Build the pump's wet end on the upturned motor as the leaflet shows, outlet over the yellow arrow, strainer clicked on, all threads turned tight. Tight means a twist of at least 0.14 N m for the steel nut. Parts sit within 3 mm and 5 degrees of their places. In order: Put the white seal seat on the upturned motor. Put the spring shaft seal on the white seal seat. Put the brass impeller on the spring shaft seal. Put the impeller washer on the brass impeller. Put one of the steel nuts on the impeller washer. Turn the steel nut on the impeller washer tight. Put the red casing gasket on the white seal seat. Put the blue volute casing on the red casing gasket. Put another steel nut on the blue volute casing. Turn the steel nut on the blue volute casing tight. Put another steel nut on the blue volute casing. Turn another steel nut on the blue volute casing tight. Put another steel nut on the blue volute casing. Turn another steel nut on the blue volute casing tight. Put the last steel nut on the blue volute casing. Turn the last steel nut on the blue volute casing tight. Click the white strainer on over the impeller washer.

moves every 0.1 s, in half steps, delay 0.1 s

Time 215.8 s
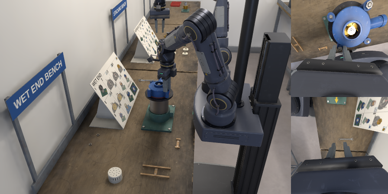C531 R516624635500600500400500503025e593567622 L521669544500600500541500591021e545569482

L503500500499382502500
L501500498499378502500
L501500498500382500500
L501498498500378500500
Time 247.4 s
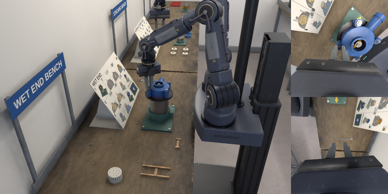C531 R516624636500600499400500503025e593567622 L498668549500600500597500525012e561569524

L500500497500620500500
L501500498500620500500
L501500498500620500500
L503500497500620500500
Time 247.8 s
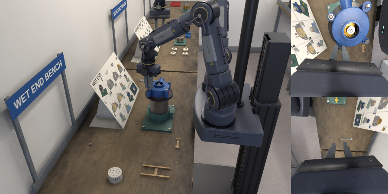C531 R516624635500600499400500503025e593567622 L498668549500600499581500442012e555568515

L503500497500618500500
L503500497500620500500
L503500497500620500500e479502475
L503500497498620499500
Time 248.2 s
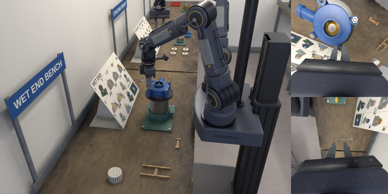C531 R516624635500600499400500503025e593567622 L498668549499600500508500400012e550567507

L503500497498618499500
L501500496500620500500
L501500496500622500500
L501500496498618499500
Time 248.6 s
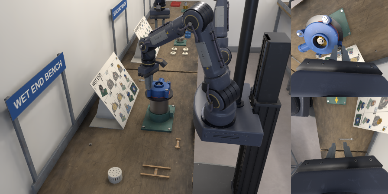C531 R516624635500600499400500503025e593567622 L498668549499600500429500430012e546568502

L501500496498620499500
L501500496500618500500
L501500496500620500500
L501500496499620502500e486508486
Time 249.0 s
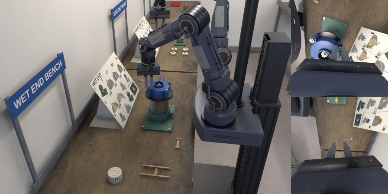C531 R516624635500600499400500503025e593567622 L498668549500600500400500510012e542570497

L501500496499620502500
L501500496500622500500
L501500496500622500500
L501500496499622502500
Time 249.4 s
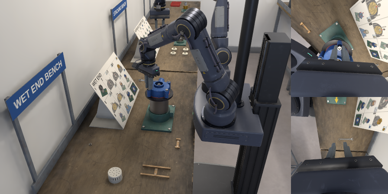C531 R516624635500600499400500503025e593567622 L499668549500600500443500582012e539571493

L500500497499612502509
L500500497500570500500
L500500497500526500500
hold
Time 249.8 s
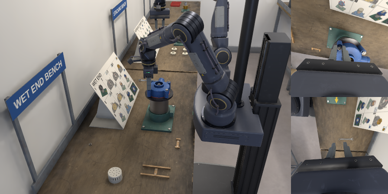C531 R516624635500600499400500503025e593567622 L498668549500600500504500600021e535573489

hold
hold
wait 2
L501498498500450500500
L501498498500402500500
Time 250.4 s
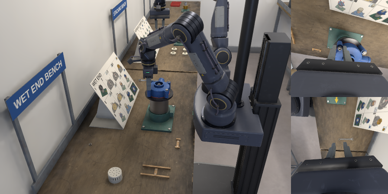C531 R516624635500600500400500503025e593567622 L498668549500600500505500600021e535573489

L503498500500382500500
L503498500500382500500
L501498498500378500500e522488523
L503498497500380500500
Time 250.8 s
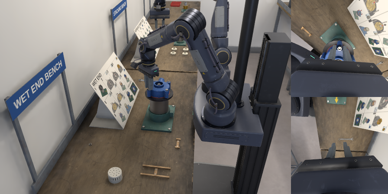C531 R516624635500600500400500503025e593567622 L498668549500600500434500575021e538572493

L501498498502380501500
L501500498500380500500
L501500498500382500500
L501500498500380500500
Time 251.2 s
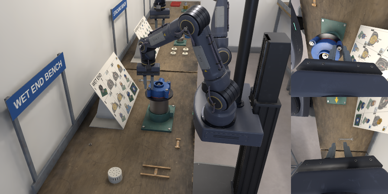C531 R516624635500600500400500503025e593567622 L498668549500600500400500497021e542570497

L503498497500380500500
L503498497500380500500
L503500500500380500500
L503500500500380500500e523496532
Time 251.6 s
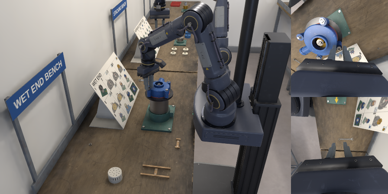C531 R516624635500600500400500503025e593567622 L498668548500600500438500421021e546568502

L501498498500380500500
L501498498500382500500
L501500498500380500500
L501500498500382500500
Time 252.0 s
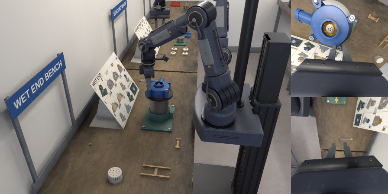C531 R516624635500600500400500503025e593567622 L498668549500600500521500402021e551568508

L501498498500380503500
L503498497499380502500
L503498497500380500500
L501500498502380501500e527506546
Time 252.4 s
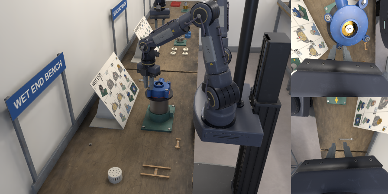C531 R516624635500600500400500503025e593567622 L498668549500600500588500452021e555568515

L501500498502380501500
L503500500500388500488
L501498498500428500500
L501498498
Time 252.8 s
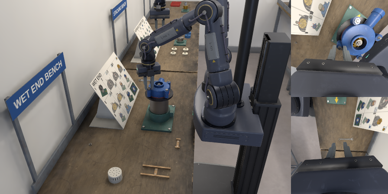C531 R516624635500600500400500503025e593567622 L498668549500600500594500535021e561569524

hold
hold
hold
hold
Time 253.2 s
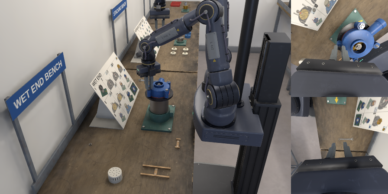C531 R516624635500600499400500503025e593567622 L498668549500600500589500546012e562570525

hold
L500500497500548500500
L500500497500596500500
L500500497500616500500
L500500497500620500500
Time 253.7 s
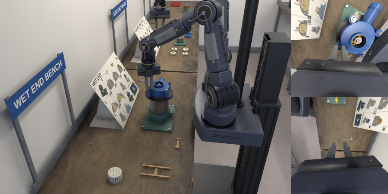C531 R516624635500600499400500503025e593567622 L498668549500600500600500504012e559569521

L500500497500620500500
L501500496500620500500
L501500496500620500500
L503500497500620500500
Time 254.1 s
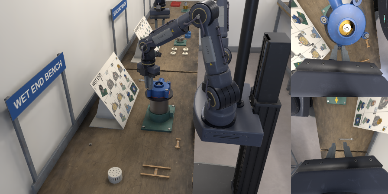C531 R516624635500600499400500503025e593567622 L498668549500600500567500426012e554568513

L503500497500620500500
L503500497500620500500
L501500496500622500500
L501500496500620500500
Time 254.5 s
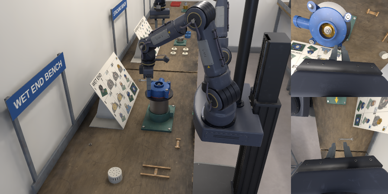C531 R516624635500600499400500503025e593567622 L498668549500600500486500401012e549568506

L501500496500620500500e483504483
L501500496498618499500
L501500496497618500500
L501500496499620502500
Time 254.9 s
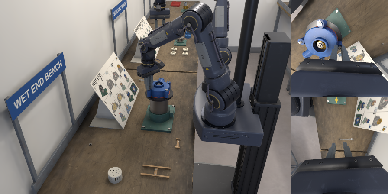C531 R516624635500600499400500503025e593567622 L498668549500600500415500447012e545569501

L501500496500618500500
L501500496500620500500
L501500496500620500500
L501500496499622502500
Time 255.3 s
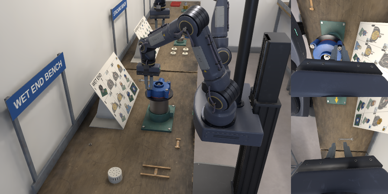C531 R516624635500600499400500503025e593567622 L498669549500600500405500532012e541570496

L501500496499618502500
L501500496500620500500
L501500496500620500500
L500500497499612502509
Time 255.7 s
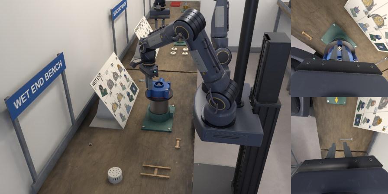C531 R516624635500600499400500503025e593567622 L499669549500600501462499593012e537572492

L500500497499572502500
hold
L500500497500504500500
hold
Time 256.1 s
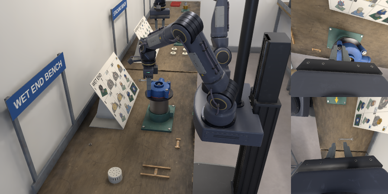C531 R516624635500600499400500503025e593567622 L498669549499600500505500600020e535574489

hold
hold
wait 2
L503498497500452500500
L503498497500402500500
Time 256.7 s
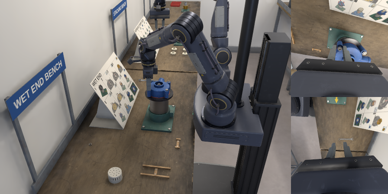C531 R516624635500600500400500503025e593567622 L498669549500600500501500600021e535574489

L503498500500382500500e521488525
L503500500500378500500
L501498498500380500500
L501498498500380500500
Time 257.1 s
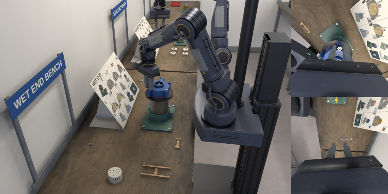C531 R516624635500600500400500503025e593567622 L498669549500600500426500567021e539571493

L501498498500380500500
L501500498500380500500
L501500498500380500500
L501498498500380500500
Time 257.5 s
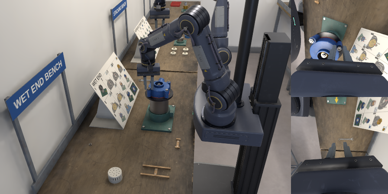C531 R516624635500600500400500503025e593567622 L498669549500600500401500486021e542570497

L501498498500380500500
L501500498500382500500
L503500500499380502500e524494530
L503498500499378502500
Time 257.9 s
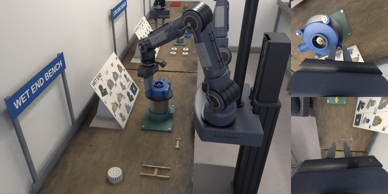C531 R516624635500600500400500503025e593567622 L498669549500600500446500416021e545569502

L503498500502378501500
L503498497502382501500
L503500497500380500500
L501500498500378500500
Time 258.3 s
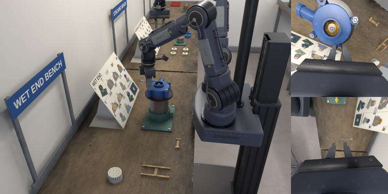C531 R516624635500600500400500503025e593567622 L498669549500600500531500405021e550568507

L501500498500380500500
L501498498502382501500e527502540
L501498498502380501500
L501498498500380500500
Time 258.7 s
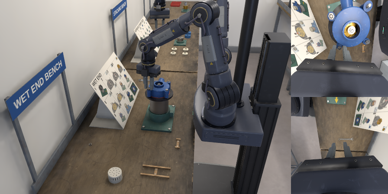C531 R516624635500600500400500503025e593567622 L498669549500600500593500463021e555568515

L503500497500382500500
L503500497500390500488
L503498497500428500500
L501498498500472500500
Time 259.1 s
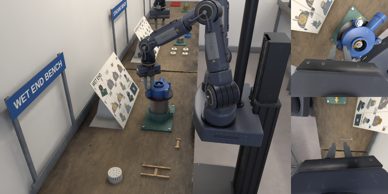C531 R516624635500600500400500503025e593567622 L498669549500600500591500542021e561569524

hold
hold
hold
L500500497502550501500
L500500497502598501500
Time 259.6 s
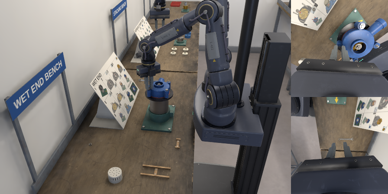C531 R516624635500600499400500503025e593567622 L499669549500600500588500547012e561570525

L500500497500620500500
L501500498500620500500
L501500498500622500500
L501500498500618500500
